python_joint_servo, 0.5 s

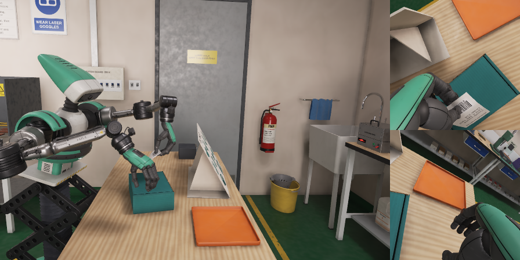R joints 89 76 -63 115 67 -76 43, 546 -317 150, 0 1 -100, 100 -8 0, 40, tips 15 19 124, 21 74 125, 4 74 125, -13 74 122, -28 77 109. L joints 113 5 -80 61 100 -99 81, 525 -89 207, -59 -33 -74, -71 -23 66, 0, tips 16 -46 121, 21 -56 124, 5 -55 124, -13 -54 122, -28 -85 110. Torso joints 170. Base. Camera 859 -1236 546, -14 97 -20, 99 15 3
right.servo_j([1.551, 1.318, -1.104, 2.001, 1.174, -1.325, 0.756])
right.gripper.move(0.040)
right.move_thumb(0.015, 0.019, 0.124)
right.move_index(0.021, 0.074, 0.125)
right.move_middle(0.004, 0.074, 0.125)
right.move_ring(-0.013, 0.074, 0.122)
right.move_little(-0.028, 0.077, 0.109)
left.servo_j([1.977, 0.091, -1.405, 1.063, 1.747, -1.732, 1.413])
left.gripper.move(0.000)
left.move_thumb(0.016, -0.046, 0.121)
left.move_index(0.021, -0.056, 0.124)
left.move_middle(0.005, -0.055, 0.124)
left.move_ring(-0.013, -0.054, 0.122)
left.move_little(-0.028, -0.085, 0.110)
torso.move(0.170)
base.move(0.000, 0.000, 0.000)

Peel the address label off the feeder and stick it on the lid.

right.servo_j([1.549, 1.319, -1.105, 1.998, 1.175, -1.321, 0.754])
right.move_ring(-0.013, 0.075, 0.122)
right.move_little(-0.028, 0.077, 0.110)
left.servo_j([1.977, 0.086, -1.406, 1.055, 1.746, -1.732, 1.410])
left.move_thumb(0.018, -0.063, 0.113)
left.move_index(0.020, -0.044, 0.119)
left.move_middle(0.005, -0.048, 0.120)
left.move_ring(-0.013, -0.055, 0.122)
base.move(0.007, -0.026, 0.010)
